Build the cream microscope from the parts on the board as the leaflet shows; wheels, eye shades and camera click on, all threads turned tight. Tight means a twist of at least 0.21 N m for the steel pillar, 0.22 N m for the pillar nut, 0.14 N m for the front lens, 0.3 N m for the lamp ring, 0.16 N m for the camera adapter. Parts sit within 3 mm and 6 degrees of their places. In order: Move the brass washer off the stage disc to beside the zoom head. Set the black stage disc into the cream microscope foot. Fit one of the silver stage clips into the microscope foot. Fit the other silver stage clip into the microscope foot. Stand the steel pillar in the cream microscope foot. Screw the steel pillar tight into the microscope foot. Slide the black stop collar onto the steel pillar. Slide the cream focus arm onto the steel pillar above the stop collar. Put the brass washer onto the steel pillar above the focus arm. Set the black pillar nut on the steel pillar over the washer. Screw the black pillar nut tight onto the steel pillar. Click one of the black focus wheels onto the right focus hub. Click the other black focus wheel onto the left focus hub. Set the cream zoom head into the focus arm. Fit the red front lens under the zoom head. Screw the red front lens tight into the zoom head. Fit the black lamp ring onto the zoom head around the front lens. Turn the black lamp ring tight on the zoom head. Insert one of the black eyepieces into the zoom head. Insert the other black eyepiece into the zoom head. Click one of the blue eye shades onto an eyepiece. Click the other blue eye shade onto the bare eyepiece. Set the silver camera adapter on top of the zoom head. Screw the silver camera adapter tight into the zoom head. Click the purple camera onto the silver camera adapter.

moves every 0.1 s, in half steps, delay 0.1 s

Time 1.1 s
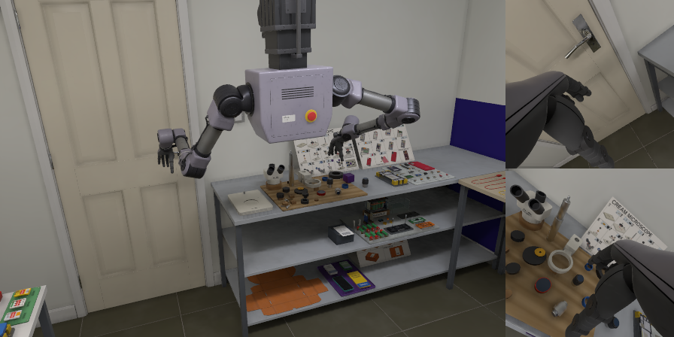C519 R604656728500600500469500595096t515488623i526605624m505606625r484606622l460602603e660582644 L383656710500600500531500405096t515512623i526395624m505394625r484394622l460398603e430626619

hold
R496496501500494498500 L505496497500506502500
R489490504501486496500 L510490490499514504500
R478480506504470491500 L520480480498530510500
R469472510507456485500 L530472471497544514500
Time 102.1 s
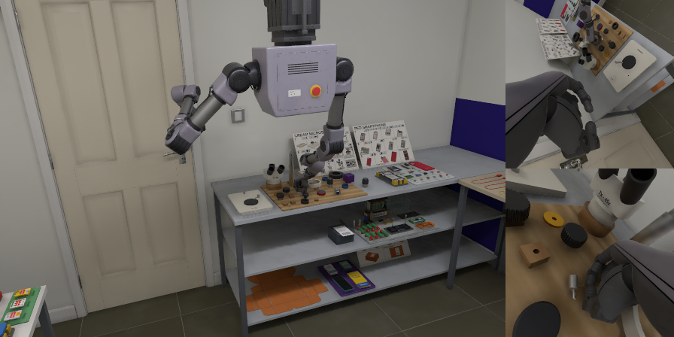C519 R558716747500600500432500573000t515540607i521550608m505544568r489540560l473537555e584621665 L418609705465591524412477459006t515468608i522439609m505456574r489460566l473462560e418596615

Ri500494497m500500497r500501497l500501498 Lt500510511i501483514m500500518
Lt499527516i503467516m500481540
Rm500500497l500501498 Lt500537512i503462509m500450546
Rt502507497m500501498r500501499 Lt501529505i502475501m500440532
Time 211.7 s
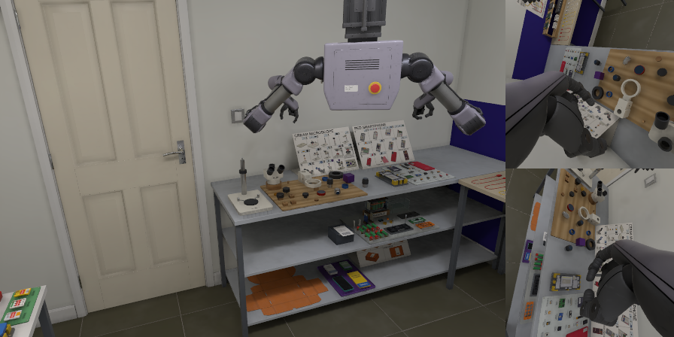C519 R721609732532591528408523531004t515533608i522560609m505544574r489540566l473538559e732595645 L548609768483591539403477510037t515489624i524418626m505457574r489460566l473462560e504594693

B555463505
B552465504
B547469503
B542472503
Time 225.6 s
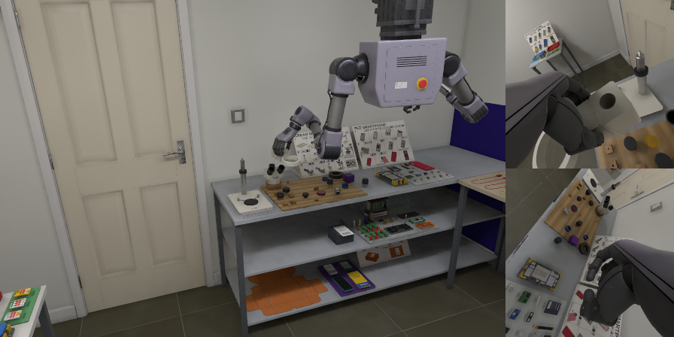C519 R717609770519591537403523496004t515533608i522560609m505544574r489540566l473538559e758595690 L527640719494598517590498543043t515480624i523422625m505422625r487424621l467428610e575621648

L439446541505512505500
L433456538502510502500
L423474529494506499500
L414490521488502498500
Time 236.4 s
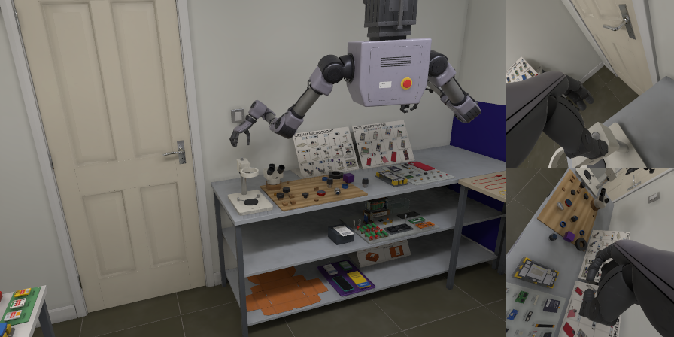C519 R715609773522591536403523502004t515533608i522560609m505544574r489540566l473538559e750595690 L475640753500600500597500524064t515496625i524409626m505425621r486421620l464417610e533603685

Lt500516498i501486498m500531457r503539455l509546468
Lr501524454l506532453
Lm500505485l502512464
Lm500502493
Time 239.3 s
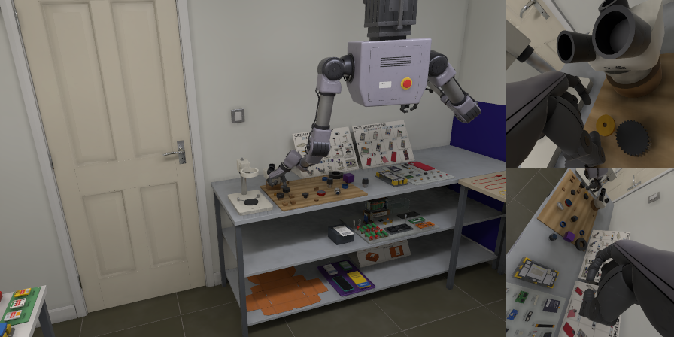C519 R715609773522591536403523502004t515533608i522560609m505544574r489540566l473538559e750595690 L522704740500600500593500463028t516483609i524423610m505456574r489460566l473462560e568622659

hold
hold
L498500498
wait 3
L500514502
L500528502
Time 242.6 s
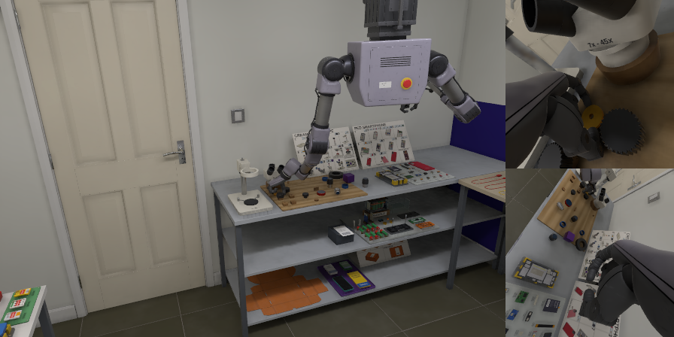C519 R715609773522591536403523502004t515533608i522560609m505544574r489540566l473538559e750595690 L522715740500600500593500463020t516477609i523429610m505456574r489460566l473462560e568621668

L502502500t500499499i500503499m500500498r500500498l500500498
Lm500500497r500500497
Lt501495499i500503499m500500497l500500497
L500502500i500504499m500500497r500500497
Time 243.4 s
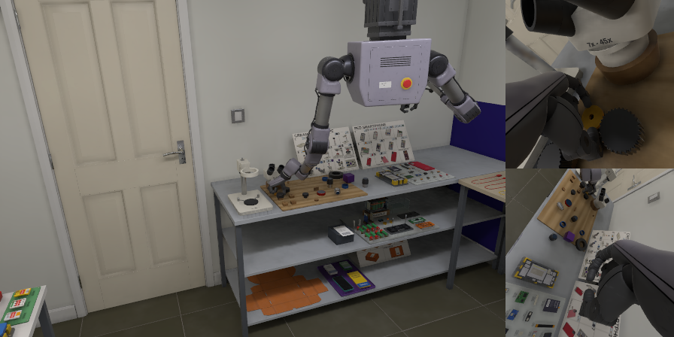C519 R715609773522591536403523502004t515533608i522560609m505544574r489540566l473538559e750595690 L522715740500600500593500463019t515477608i523431609m505456567r488459560l473462555e568621668

hold
hold
L500494500
L500484500
L500468500
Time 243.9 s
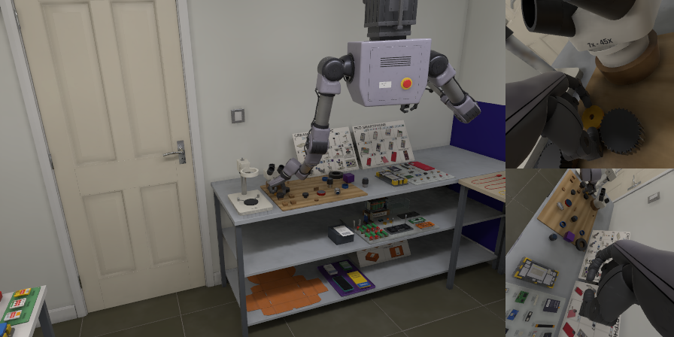C519 R715609773522591536403523502004t515533608i522560609m505544574r489540566l473538559e750595690 L522714740500600500593500463018t516477608i523431609m505456567r488459560l473461554e568621666

L498448500t500495499i499505499m500499499r500499499l500499499
L494420501500498500500t500494499m500499498r500499498
L489394502i500506498m500499498l500499498
L485384501500496500500t501493499m500500498r500499498
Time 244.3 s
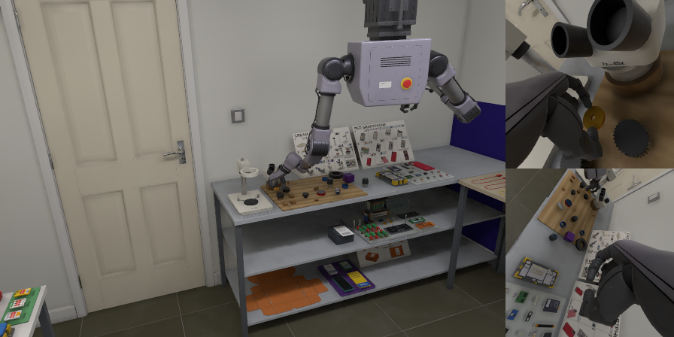C519 R715609773522591536403523502004t515533608i522560609m505544574r489540566l473538559e750595690 L522700740500600501593500463018t515477608i523431610m505455565r488458558l472461553e567621657

L485382501498494500500m500500498r500499498l500499498
L483376503498494500500
L479376504498494500500
L473378503500492500500
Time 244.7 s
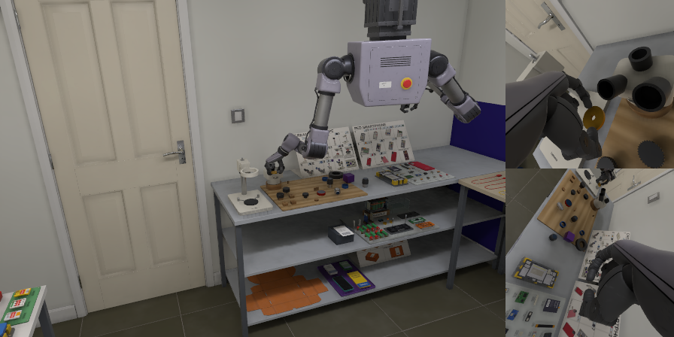C519 R715609773522591536403523502004t515533608i522560609m505544574r489540566l473538559e750595690 L518674740500600500594500467018t514477609i523431610m505455563r488457556l472460551e560620652

L465382503500488500500
L450388504498484500500
L433396507498480500500
L413432507498472500500
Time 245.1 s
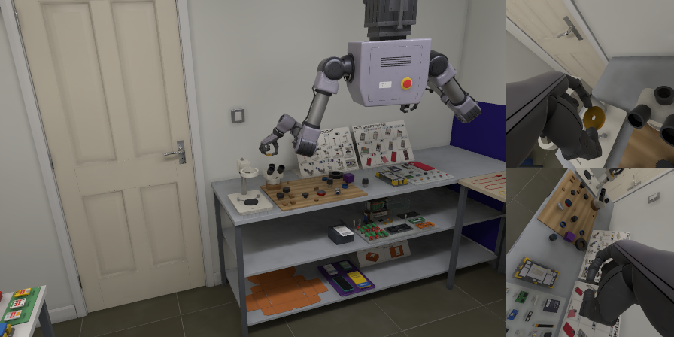C519 R715609773522591536403522502004t515533608i522560609m505544574r489540566l473538559e750595690 L509649741500600501597500476018t514477609i523431610m505455563r488457556l472460551e545615655

L394466507500466502500
L387502506500464502500
L389528506500464500500
L411544505500470500500
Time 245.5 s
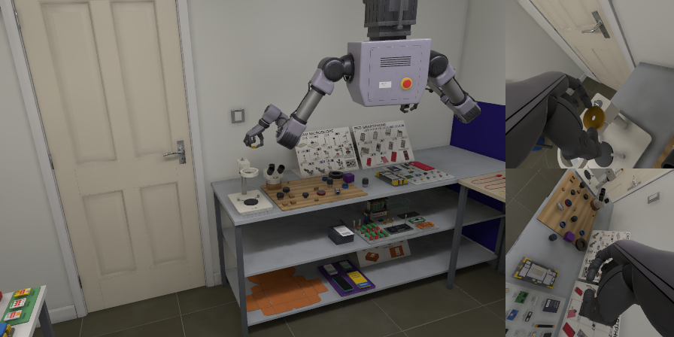C519 R715609773522591536403523502004t515533608i522560609m505544574r489540566l473538559e750595690 L484646742501600500600499505018t514477609i523431610m505455563r488457556l472460551e531607664

L438550504500478502500
L471546500
L492536500
L500522500
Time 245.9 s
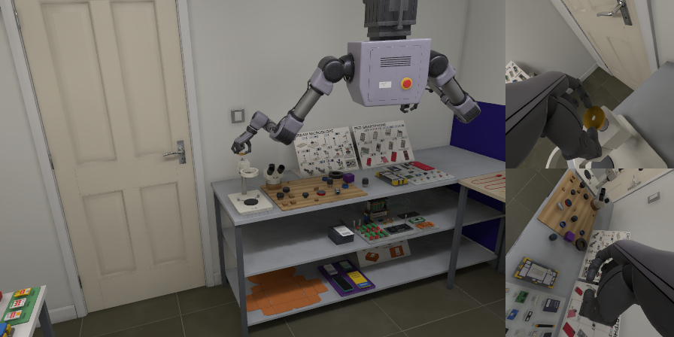C519 R715609773522591536403523503004t515533608i522560609m505544574r489540566l473538559e750595690 L475654742501600500599499514018t514476609i523431610m505455563r488457556l472460551e532607669

Lt503494498
hold
hold
hold
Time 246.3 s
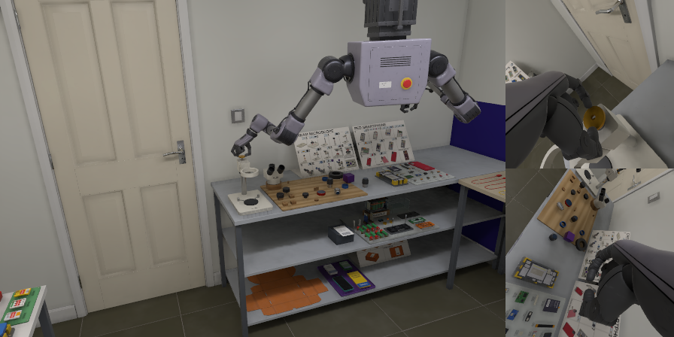C519 R715609773522591536403523502004t515533608i522560609m505544574r489540566l473538559e750595690 L475656742500600500599500514018t516477609i523431610m505455563r488457556l472460551e532607669

L500504498
L501508496500500498500
L501510496
L500512498
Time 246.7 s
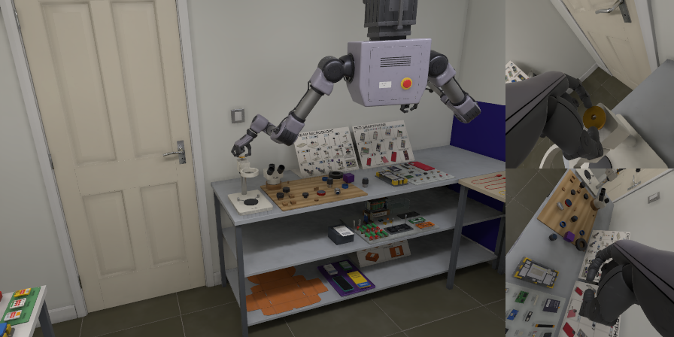C519 R715609773522591536403523503004t515533608i522560609m505544574r489540566l473538559e750595690 L476657742501600500599499514018t516477609i523432609m505455563r488457556l472460551e532607669

L500500500
hold
hold
L500500500
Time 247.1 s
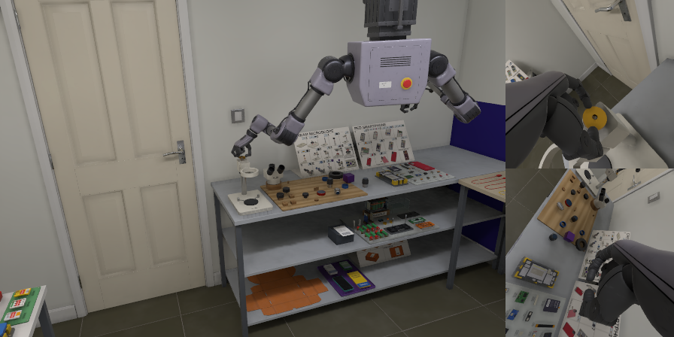C519 R715609773522591536403523502004t515533608i522560609m505544574r489540566l473538559e750595690 L475657742501600500599499514018t516477609i523432609m505455563r488457556l472460551e532607669

hold
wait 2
L500500498t501493498
L500502498502500500500
L500506498
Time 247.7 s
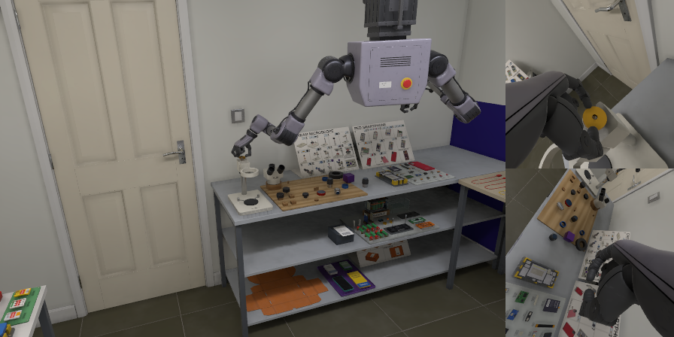C519 R715609773522591536403523503004t515533608i522560609m505544574r489540566l473538559e750595690 L476657742501600500599499514018t516476609i523432609m505455563r488457556l472460551e532607668

L500510498
L500514498
L500500500
hold
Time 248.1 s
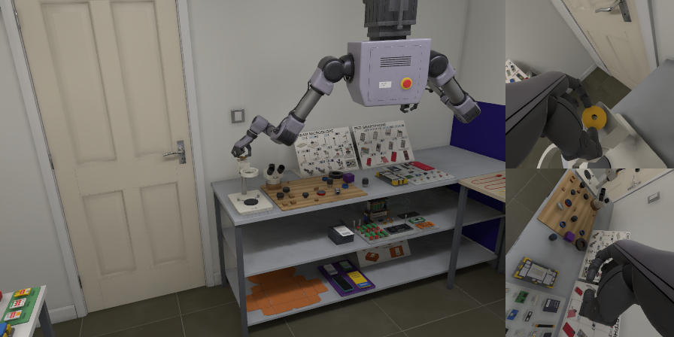C519 R715609773522591536403523502004t515533608i522560609m505544574r489540566l473538559e750595690 L475658742500600501599499514018t515477608i523432609m505455563r488457556l472460551e532607668

L500498500
hold
hold
L500500500
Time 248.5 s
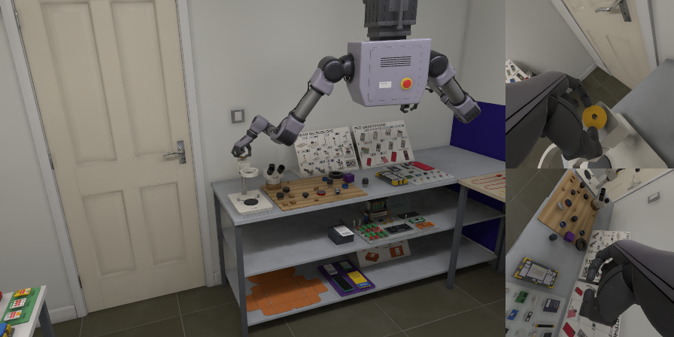C519 R715609773522591536403523502004t515533608i522560609m505544574r489540566l473538559e750595690 L476657741501600501599499514018t515476609i523432609m505455563r488457556l472460551e532607668

hold
L500496498
L500492498
L500488500
L500488500
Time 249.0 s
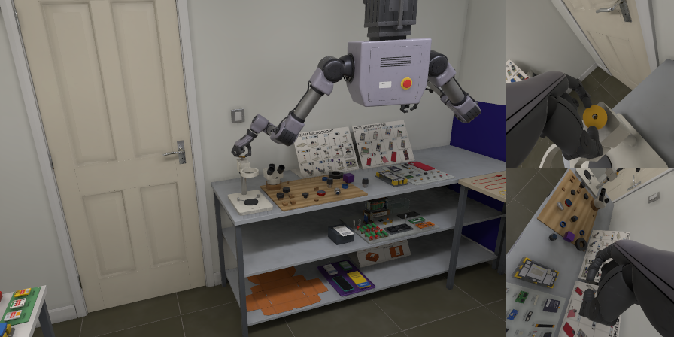C519 R715609773522591536403523502004t515533608i522560609m505544574r489540566l473538559e750595690 L476656741501600501599499514017t516476609i523432609m505455563r488457556l472460551e532607668

L498490500498500500500
hold
hold
hold
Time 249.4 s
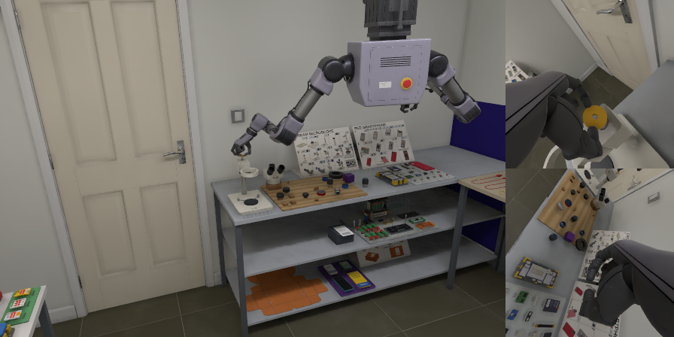C519 R715609773522591536403523502004t515533608i522560609m505544574r489540566l473538559e750595690 L475655741501600500599499514017t516476609i523432609m505455563r488457556l472460551e531606668

L500502500
L500506498502500500500
L499508496
L498510498
L498510500
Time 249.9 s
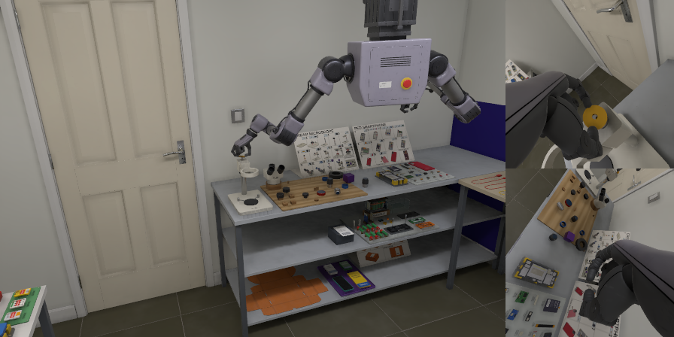C519 R715609773522591536403523502004t515533608i522560609m505544574r489540566l473538559e750595690 L475656741501600501599499514017t516476609i523432609m505455563r488457556l472460551e531607667

L500512500
L500512500
L502514500
L500500500
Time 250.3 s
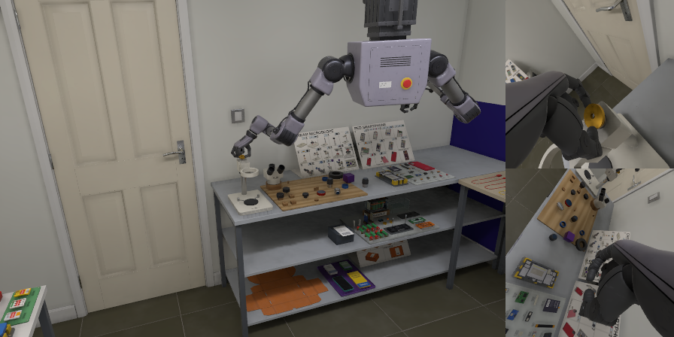C519 R715609773522591536403523502004t515533608i522560609m505544574r489540566l473538559e750595690 L475658741501600501599499514014t516474608i523434608m505455563r488457556l472460551e532607667

L500494500t501496499i500504500
Lt500497499i500503500
Li500503500
Lt500497499i500503499
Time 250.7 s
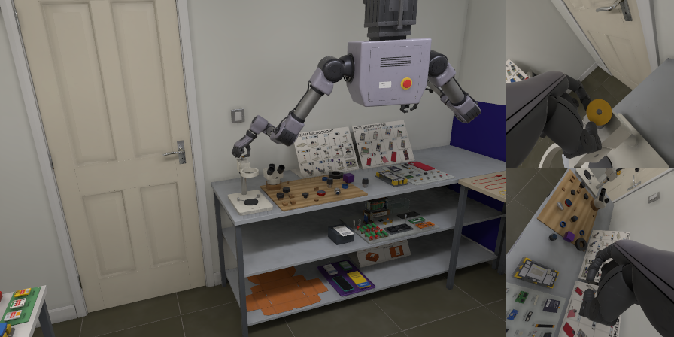C519 R715609773522591536403523502004t515533608i522560609m505544574r489540566l473538559e750595690 L475658741501600501599499514007t516469607i522439608m505455563r488457556l472460551e532607667

Lt500497500i500503500
Lt500497500i500503500
Lt500497500i500503500
Lt499501502i500499502m500501511r501503510l501503509
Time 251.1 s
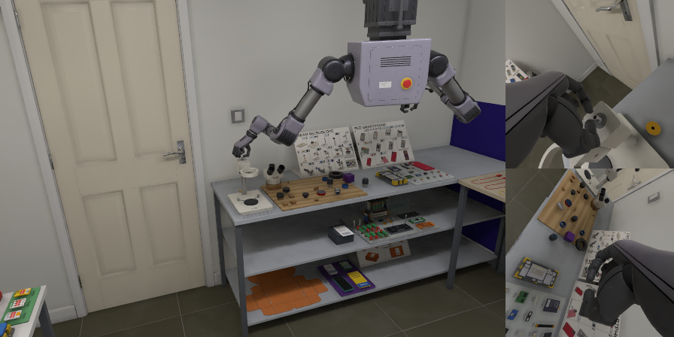C519 R715609773522591536403523502004t515533608i522560609m505544574r489540566l473538559e750595690 L475658741501600501599499514002t517466606i522442607m505455563r488457556l472460551e532607667

Lt499499502i500501502
Lt499497502i500503502
hold
Lt500495500i500505500m500500501
